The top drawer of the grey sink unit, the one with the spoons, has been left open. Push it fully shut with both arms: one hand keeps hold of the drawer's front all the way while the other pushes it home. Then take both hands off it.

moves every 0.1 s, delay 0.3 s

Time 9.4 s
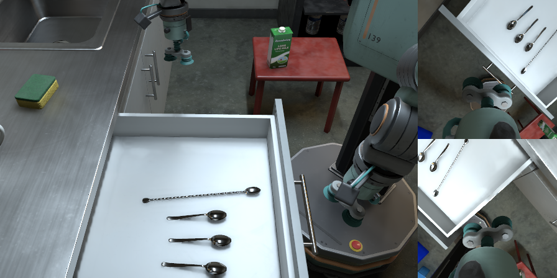C547 R483630438505598482414513549040e520541503 L554627334483598505453488588040e633557342

hold
R505505496498500498500 L501502501500500501500
R513513491495499494500 L501505503499501502500
R524522484491499491500 L502510505499502504500
R533528478487499489500 L502513507499503506500
R540528474485499488500 L503516509499504507500
R544524473484498488500 L504518509499504508500
R546519472482498489500 L505519509499504508500
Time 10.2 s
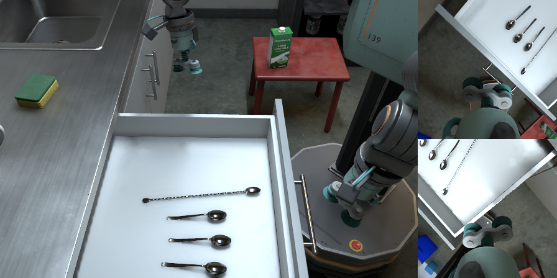C547 R490636433514596474415525546040e516545505 L555630335479598504455487589040e635558340

R548515472481499490500 L505520509499505509500
R550510472481499491500 L504521511499506509500
R551506473481499493500 L504522511499506509500
R551501474480500494500 L505522511499506509500
R550497476480500494500 L505522511499506510500
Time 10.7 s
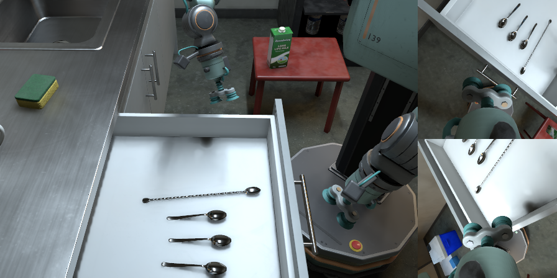C547 R516647418533577446422555530040e505563511 L557640341464593504466483593040e645565332

R549494478480500494500 L505522512499506510500
R548492479480501494500 L505522512500506510500
R546490481480502494500 L505522512500506511500
R544489484480502494500 L504522512499505511500
R542488486480502494500 L505521513499505511500
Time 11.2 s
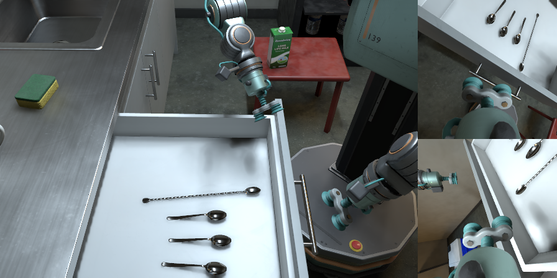C547 R539646406539554426427568511040e500573509 L559651346451587506478481596040e651572328

R540488488481503493500 L505521513499505511500
R537490491482505492500 L504520513499505512500
R533492494482507491500 L504519513499505512500
R528494497483508491500 L504517514499504512500
R524496500485509490500 L504516514499504511500
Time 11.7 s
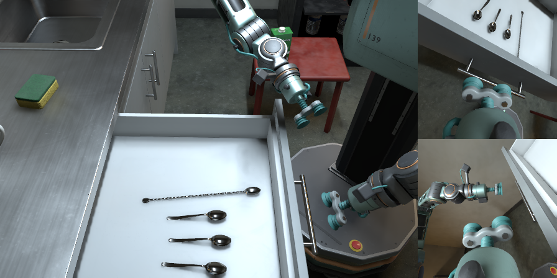C547 R563640398539518410437576488040e495595496 L562663353434574511493479598040e659587322

R520499503487511489500 L503515513499503511500
R516502505488512488500 L503513512499503511500
R512505507489513488500 L503511511499502511500
R508508508490514489500 L502509511499501510500
R505510509491514489500e539572506 L501508511498501509500
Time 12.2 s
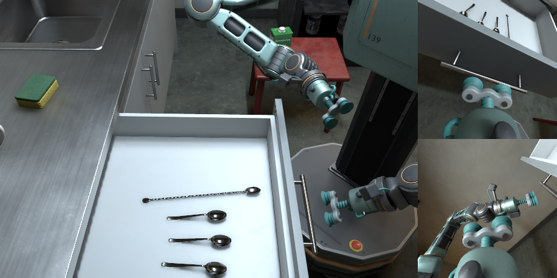C547 R574638398523489403449583478040e499630486 L563671360421560514503481598040e665601320

R502512510492515489500e544570518 L501507510498501509500
R500513512493516488500e549565525 L502506509498500508500
R499514512493516488500e553556527 L502505508499500508500
R498515512494516489500e554548528 L501504508499500508500
R496516512495516490500e554541528 L501504508498500507500
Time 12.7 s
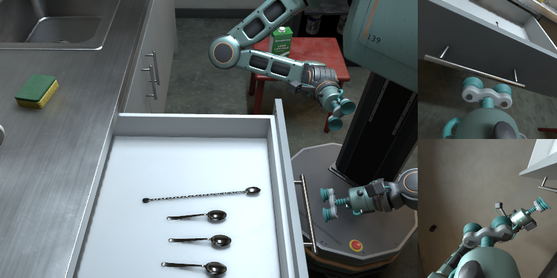C547 R575643403494473404461589477040e520665491 L564675365413547513507485599040e668612320

R494517512496516489500e555534528 L500503508498500507500
R493518513496517489500e556528527 L500502508498499507500
R493519513496517490500e557523525 L501502507498499506500
R492519513497517490500e558518523 L501502506498499506500
R491519513497517490500e558513521 L500501506498499506500
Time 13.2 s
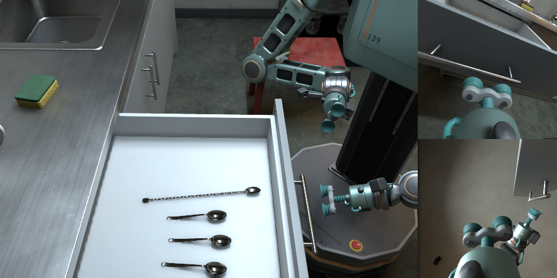C547 R573650408465469412471593479040e542683502 L564677368408537512508489599040e668619321

R490520513497517490500e559509518 L500501507498499506500
R490521513498518491500e559506514 L500501507498499505500
R490521513498518490500e560502510 L500500506498499505500
R489521512498518490500e559498506 L500500505498499505500
R488521512499518491500e559495503 L500500505498498505500
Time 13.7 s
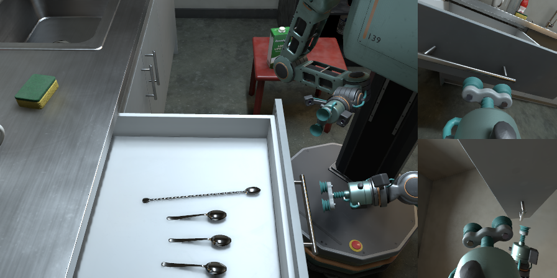C547 R567662416432474431483597481040e577692515 L565678372404527509507493600040e668629324

R488522513499518491500e557493498 L500500506498498505500
R488522514499518491500e547493491 L500499506498499505500
R488521513499517492500e534494485 L500499505498499505500
R488520511500516492500 L500499504499498504500
R489518509500514493500 L500500504499498503500
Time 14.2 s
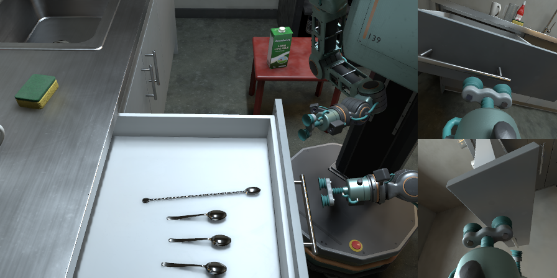C547 R561672422412484455492598481040e601690517 L565678375402520506505497600040e667634325

R492514507500511495500 L500500503499499503500
R495508505500507497500 L499500502
hold
hold
R499500500500500500460
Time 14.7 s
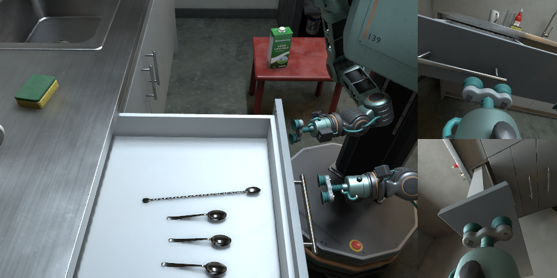C547 R556681427403495477499598482040e614688509 L565678377401514503503500600040e666639328

R494500500e503499500 L497500500
R488500500500501499500e502500499 L494500500
R485500501500502499500e498501497 L491499500
R485500501500502500500 L489499501
R488500500500502500500 L488500501
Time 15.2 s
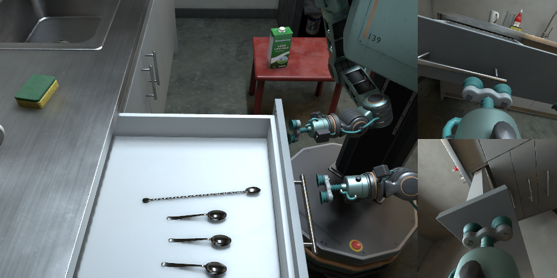C547 R553681427402496479499598482000e615688507 L564678377401514503503500600040e664640328

R490500500500503499500 L489500500
R492500500 L489500500
R494500500500502500500e492503496 L490500500
R496500501 L491500500
R496500501500501500500 L492500501
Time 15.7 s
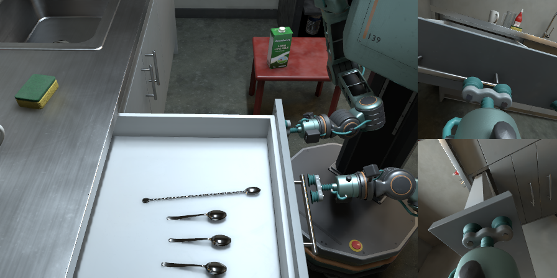C547 R548681427401497483500598482000e613688505 L558677377401514503503500600040e661640328

L494500501
hold
hold
hold
R498500500500502499500e497501495
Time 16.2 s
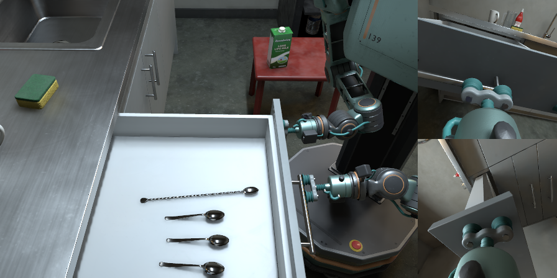C547 R546681427401497485499598482000e611689504 L555678377401514503503500600040e657640329

R496500500500504499500e495502491 L499500500
hold
R498500502
hold
hold
R497500502 L494500501
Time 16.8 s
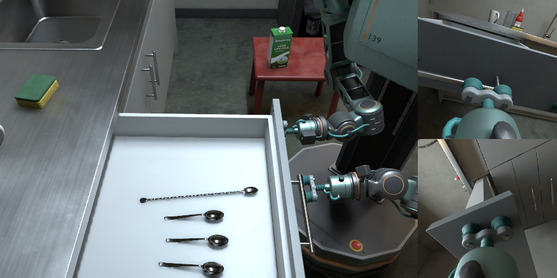C547 R545681427401497488500598482000e610690501 L555678377401514503503500600040e657640328

R492500502 L485500501
R484500503 L476500501
R476500503 L470500502
R468501503 L465500502
R462501503500501501500 L459500502
R456501503 L454500502499500500500
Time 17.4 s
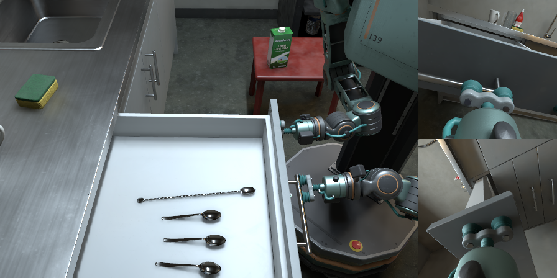C547 R543681427401498488500598482000e608690501 L550678377401513503503499600040e653640329

R452501504 L449501502
R449502504 L446500502
R449502504 L446500502
R449502504500502501500 L446500502
R449502504 L445500502
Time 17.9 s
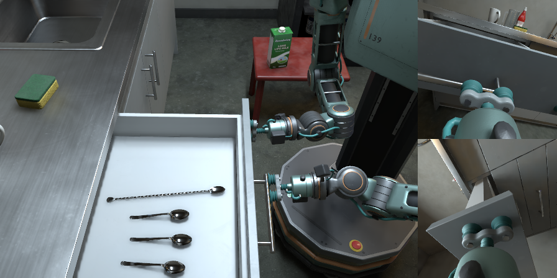C547 R523681428401497489500598482000e594693500 L530678378401513503503500600040e637639333

R448502504 L445500501
R449503504 L446500501
R451503504 L448500501
R454503504 L451501501
R459503504 L457501501
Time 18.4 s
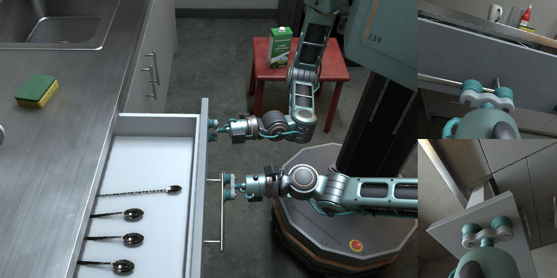C547 R494681428401497489499598482000e572693499 L501677379401513504504500600040e615639347

R466503504 L463501501
R474503504 L471500501
R481503504 L479500500
R488503504 L486501500
hold
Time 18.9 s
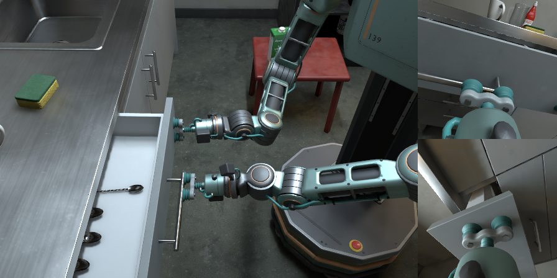C547 R474681429401497489499598482000e557689499 L481678379401513504504500600040e603640360

R499503503
hold
hold
Re497499501 L498500500
hold
Re498504501 Le500502498
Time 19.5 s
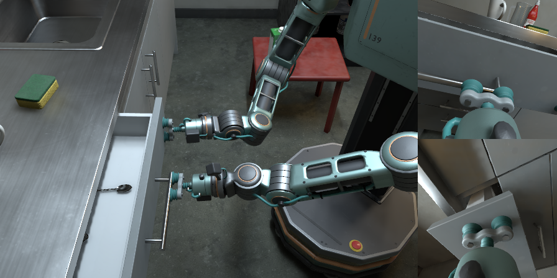C547 R468681429401497489499598482000e553688499 L476677379401513503503500600040e599640367

R500502503e499508500 Le500503495
Re498511500 L498500500e500504494
Re498511500 Le500504493
Re497513500 L498499500500500500500e500505493
Re496515499 Le500506492
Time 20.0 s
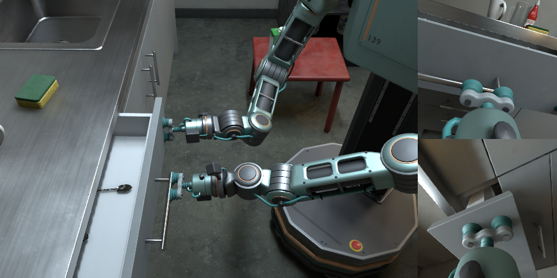C547 R468681429401497489499598482000e551690499 L476678379401514503503500600040e599642365

Re496516499 L498500500e501507491
Re495517498 Le501507491
R499502502e494518498 Le501507491
Re494519497 Le501508491
Re494519496 Le501508492
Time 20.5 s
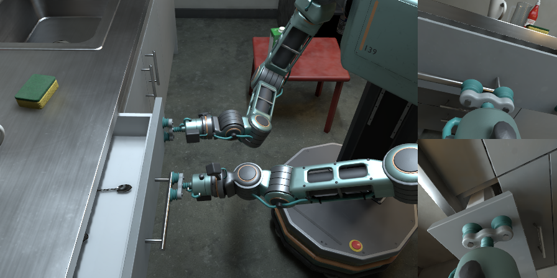C547 R469681429401498489500598482000e549698499 L476677379401514503503500600040e600645361

Re493518496 Le500508493
Re492518496 Le500508493
Re492518495 Le500508494
Re492518495 Le500509494
Re492518494 Le500509495
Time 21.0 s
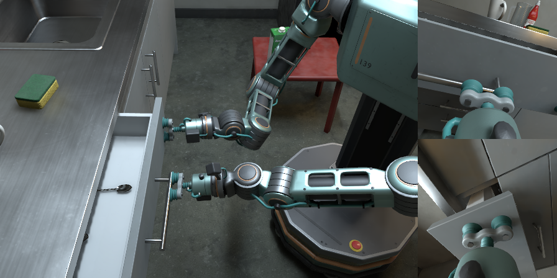C547 R469681429401498489500598482000e545707497 L476677380401514503503500600040e600649356

Re492518493 Le500509495
R499502501e492518493 Le500509496
Re493516493 L498500499e500508496
Re494513494 Le500507497
R498502501e494511496 Le500506498
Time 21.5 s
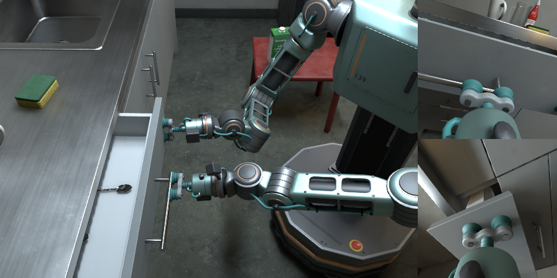C547 R469681430401498489500598482000e541716492 L476677380401514503503500600040e601654353

Re495509497 Le500506499
Re496508498 Le500505499
Re497507499 Le499504500
L498501500
hold
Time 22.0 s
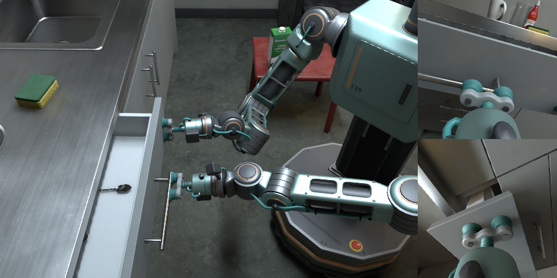C547 R468681430401498489500598482000e538721490 L476677380401514503503500600040e601657352

hold
hold
L498502499
R495502501 L491502500
R489503501500502501500 L484502500
R480503501500504501500 L476501500
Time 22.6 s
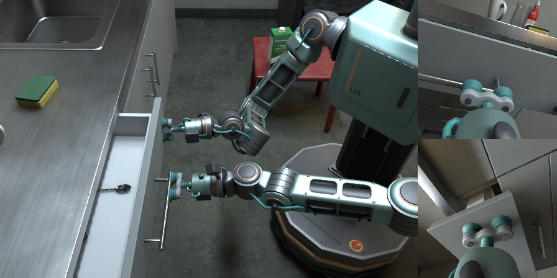C547 R468681430401498489500598482000e537723488 L476677380401514503503500600040e601658352

R474503502500505501500 L470502500
R468503502500506500500 L465502500
R466503502500506500500 L462503501
R467503502501506500500 L464503500
R471503501501505500500 L471502500
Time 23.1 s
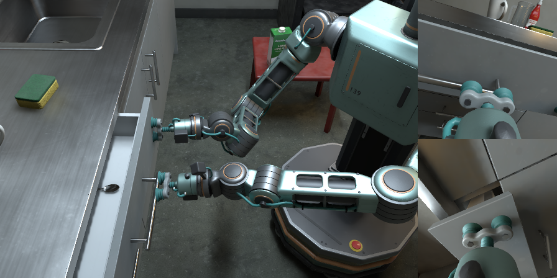C547 R459681430400498493500598482000e533720489 L466677380401513503503500600040e595658359

R482503501501504500500 L484502500
L494501500
hold
hold
R500503500
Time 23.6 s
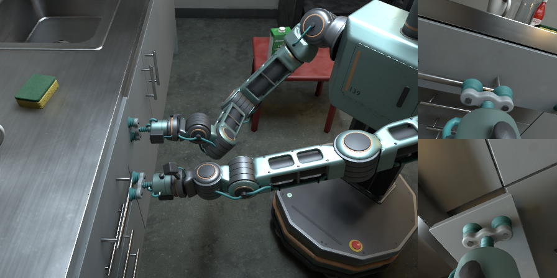C547 R445681431400499499499598482000e525714488 L453677380401514503504500600040e583660387

R496503500501503500500
R489503500
R483503500501504499500
R480503501501504499500
R481503501501504499500
R484503501501504499500
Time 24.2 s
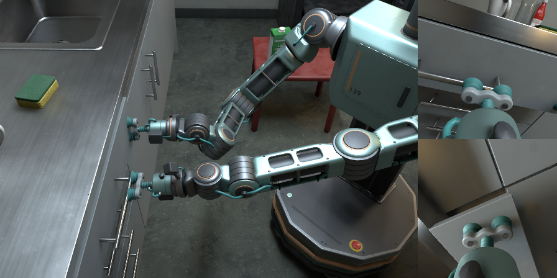C547 R443681431400499500499598482000e523712488 L453677380401513503503500600040e582660388

R486503500501504499500
R488503500
R491503500501503499500
R495503500
hold
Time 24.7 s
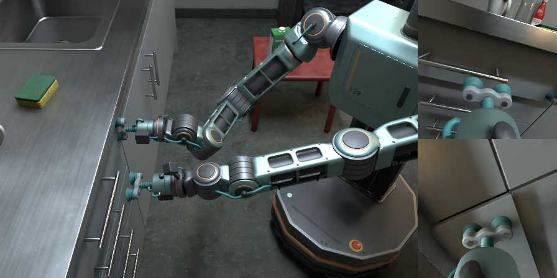C547 R436681431400500503499598482000e521709486 L453677380401514503503500600040e582660388

hold
hold
R498503499501502499530e496497497
Re494495499
hold
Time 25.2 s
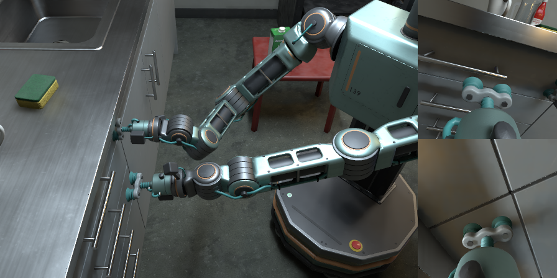C547 R433681431400500504499598482000e520708486 L453677380401514503503500600040e582660388

hold
hold
R500499500500501500500
R501499500 L501500500
R503500500e496497503 L503500500
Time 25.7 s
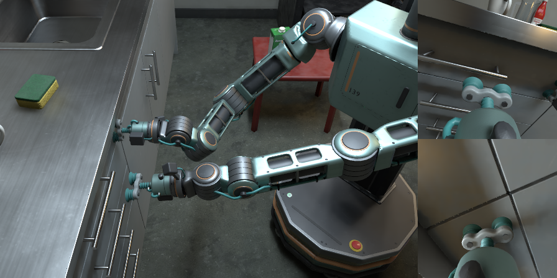C547 R433682431400501505500598482040e518707486 L453677380401514503503500600040e582660388

R506500500e495496505 L507500499
R509500501e496497505 L512500499
R515500500e500500502 L518499499
R522500499 L525499499
R527499498e510510494 L530500499
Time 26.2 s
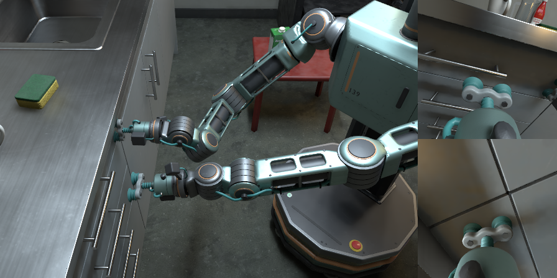C547 R435682431400501506500598482040e517706487 L455678380401514503503500600040e586660378

R528499497e520519488 L531500499
R525500498500500500500e525521486 L526500500
R519500499e521517490 L519500500
R511500500500500501500e513510495 L512500500
R505500500
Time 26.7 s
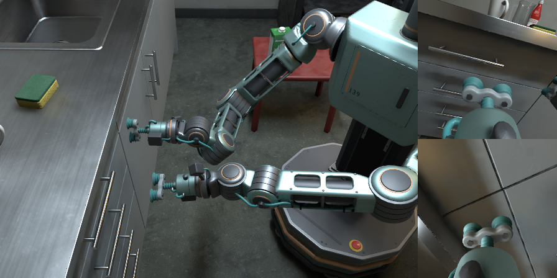C547 R447681430400501506500598482040e521710485 L468677380401514503503500600040e595659360

L501500500
hold
hold
R500500500
hold
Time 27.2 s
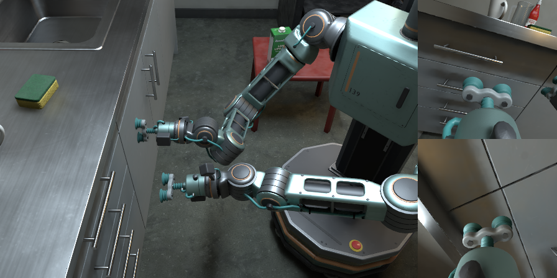C547 R451681430400500506499598482040e527715482 L472678379401514503503500600040e599658354

hold
hold
hold
hold
hold
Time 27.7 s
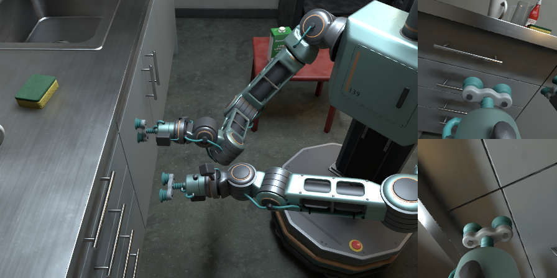C547 R451682430400500506499598482040e527715482 L472678380401514503503500600040e599658354

done
